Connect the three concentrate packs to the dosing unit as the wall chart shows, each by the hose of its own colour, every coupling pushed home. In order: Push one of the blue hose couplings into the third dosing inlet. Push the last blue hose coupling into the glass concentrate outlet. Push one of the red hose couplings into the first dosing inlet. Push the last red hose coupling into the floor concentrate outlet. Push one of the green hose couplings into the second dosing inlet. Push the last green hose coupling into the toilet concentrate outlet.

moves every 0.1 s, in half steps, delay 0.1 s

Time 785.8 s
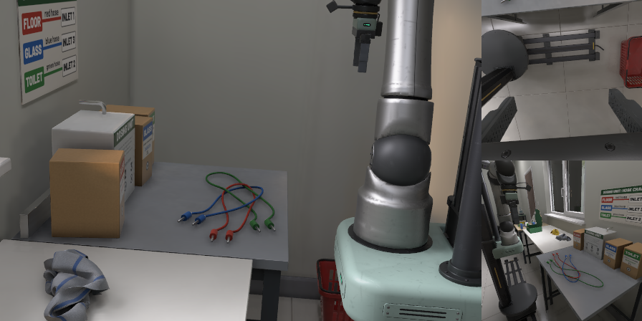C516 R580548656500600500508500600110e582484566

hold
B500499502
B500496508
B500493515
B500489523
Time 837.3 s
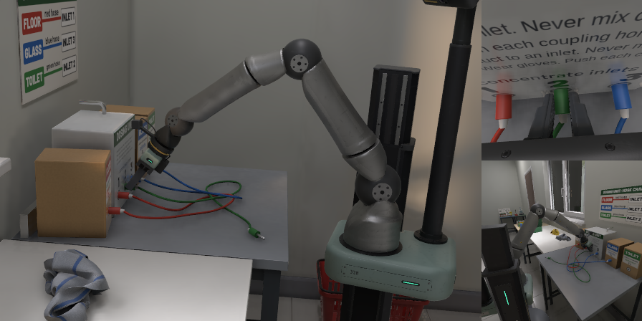C516 R431637651443582505509500600016e538541629

R500500500
R502500499
hold
hold
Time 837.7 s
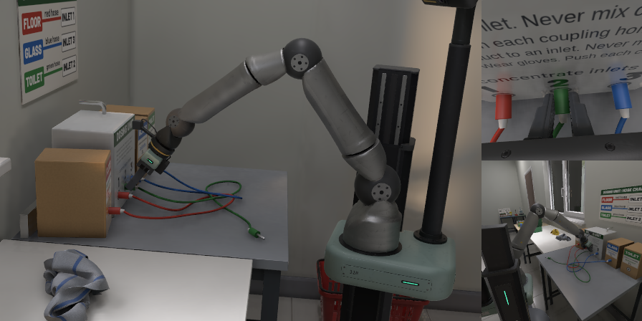C516 R431637651442581505509500600016e539540629

R502500499500500500517
hold
hold
hold
R503496500500498500500
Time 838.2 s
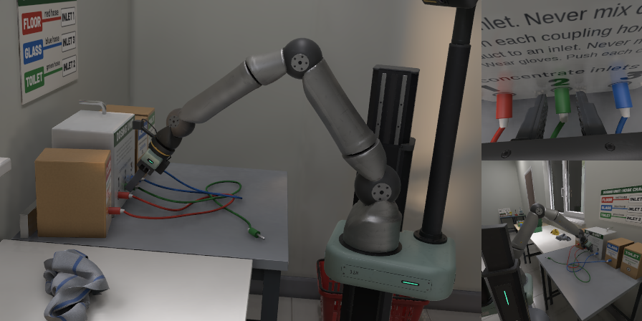C516 R431637651442581505509500600033e539540629

R507488499500496500500
R515478493500490500500
R522466486500478500500
R529464482500466500500
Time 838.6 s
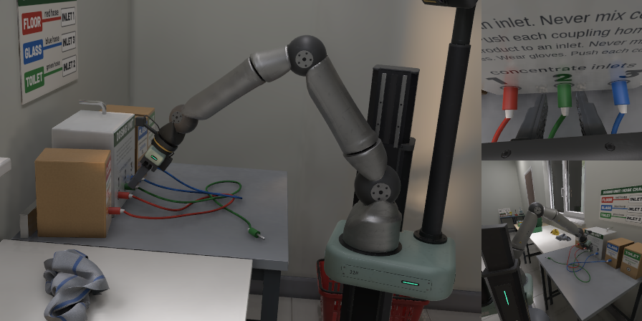C516 R433633649442581502502500600033e542538630

R539470475499454498500
R547478469499448498500
R555488467500446500500
R560498466498446501500
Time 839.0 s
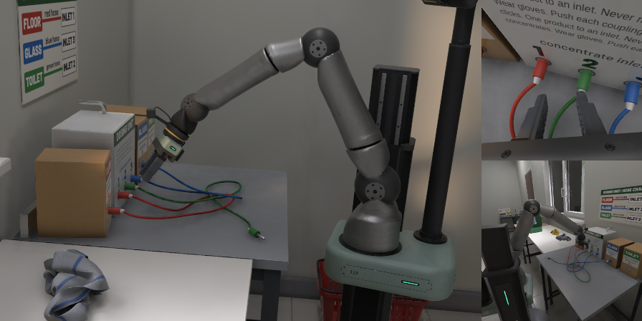C516 R444627643446582479463499593033e553533641

R563502466497446500500
R564502468499446498500
R565502467500446500500
R565504467499446498500
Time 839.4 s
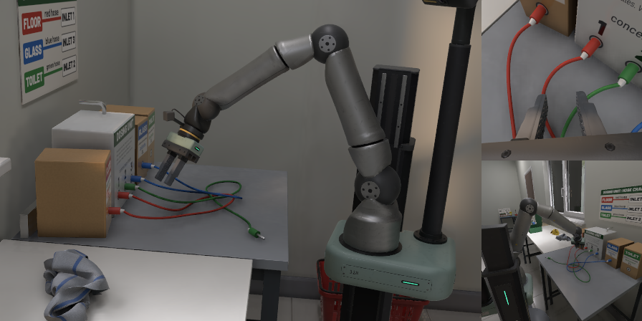C516 R458627635459582459429499570033e558532645

R567504468499446498500
R566502471500446500500
R568502470500446500500
R569504471500446497500
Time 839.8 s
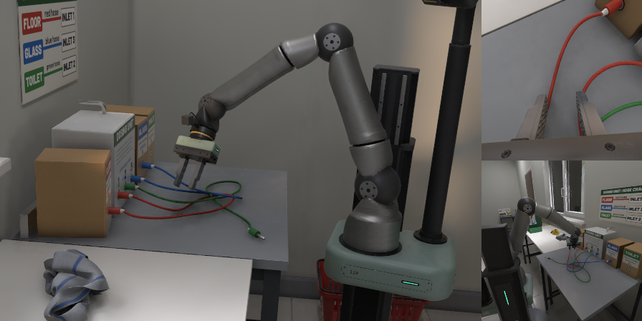C516 R473628628478582446407499536033e561531646

R567504473500446497500
R567504473499446498500
R567504473499448498500
R572506472500448500500
